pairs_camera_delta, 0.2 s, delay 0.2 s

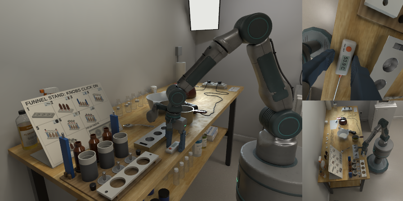R 87 205 923, -6 92 38, -82 -26 50, 49. Base. Camera 484, -4 -96 -29

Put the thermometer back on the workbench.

position x=+0 y=-5 z=+1 rotation rx=+0.0 ry=+0.0 rz=+0.0 | base forward=+0 left=+0 turn_left=+0.0
